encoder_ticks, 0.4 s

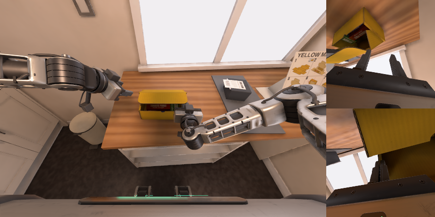R joints 70 29 -121 117 -20 -95 120, 464 -104 911, 97 -2 -24, 3 100 4, 2. L joints 113 58 -123 132 49 -48 45, 453 156 1011, 62 -28 -74, 64 72 27, 52. Torso joints 443. Base. Head 0 52. Camera 115 0 1309, 62 0 -79, 0 -100 0
2843,2380,670,3379,1824,961,3410,2,3330,2705,648,3545,2604,1506,2556,52,443,0,0,2048,2047,2639

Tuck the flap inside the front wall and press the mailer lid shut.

2844,2382,670,3380,1827,967,3411,0,3393,2567,662,3431,2925,1494,2281,68,443,0,0,2048,2048,2639
